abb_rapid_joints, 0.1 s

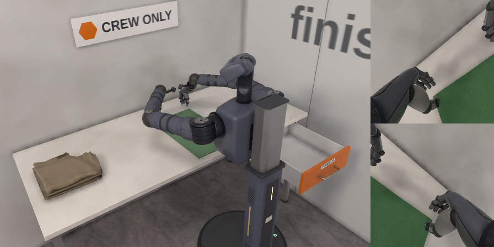R joints 84 20 -84 62 61 -64 43, 722 -110 865, -6 0 -100, 100 6 -6, 33, tips 15 24 124, 21 71 125, 4 73 125, -12 73 122, -27 75 109. L joints 81 20 -80 63 55 -68 46, 719 107 863, -5 1 -100, -100 1 5, 32, tips 15 -24 124, 21 -71 125, 4 -72 125, -13 -72 122, -28 -74 109. Torso joints 599. Base. Camera -920 952 1877, 72 -46 -51, -56 -83 -4
T_ROB_R: MoveAbsJ [83.5,20.4,-84.1,61.9,61.1,-64.2,42.7], vmax, fine, tool0;
T_ROB_R: g_MoveTo 32.7;
T_ROB_R: Set_thumb [15.4,24.3,124.0];
T_ROB_R: Set_index [21.2,71.2,125.3];
T_ROB_R: Set_middle [4.0,72.6,125.2];
T_ROB_R: Set_ring [-12.5,73.0,122.0];
T_ROB_R: Set_little [-27.4,75.0,109.2];
T_ROB_L: MoveAbsJ [81.3,19.6,-80.3,63.1,55.5,-67.9,46.2], vmax, fine, tool0;
T_ROB_L: g_MoveTo 31.9;
T_ROB_L: Set_thumb [15.2,-24.5,123.9];
T_ROB_L: Set_index [21.2,-71.2,125.3];
T_ROB_L: Set_middle [4.1,-71.7,125.3];
T_ROB_L: Set_ring [-12.9,-72.2,121.6];
T_ROB_L: Set_little [-27.9,-74.2,109.4];
Set_torso [599.5];
Set_base [0.0,0.0,0.0];

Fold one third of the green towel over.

T_ROB_R: MoveAbsJ [82.3,19.5,-84.6,61.1,59.3,-63.3,44.3], vmax, fine, tool0;
T_ROB_R: g_MoveTo 31.5;
T_ROB_R: Set_thumb [15.4,22.3,123.9];
T_ROB_R: Set_index [21.2,70.2,125.3];
T_ROB_R: Set_middle [4.0,70.6,125.2];
T_ROB_R: Set_ring [-12.5,72.1,122.0];
T_ROB_R: Set_little [-27.9,74.0,109.2];
T_ROB_L: MoveAbsJ [80.1,19.8,-80.4,63.2,54.7,-66.7,46.7], vmax, fine, tool0;
T_ROB_L: g_MoveTo 33.9;
T_ROB_L: Set_thumb [15.3,-22.4,124.4];
T_ROB_L: Set_index [20.7,-70.6,125.3];
T_ROB_L: Set_middle [4.0,-71.2,125.3];
T_ROB_L: Set_ring [-12.9,-72.1,121.6];
T_ROB_L: Set_little [-27.9,-74.0,109.4];
Set_base [0.1,0.0,0.0];
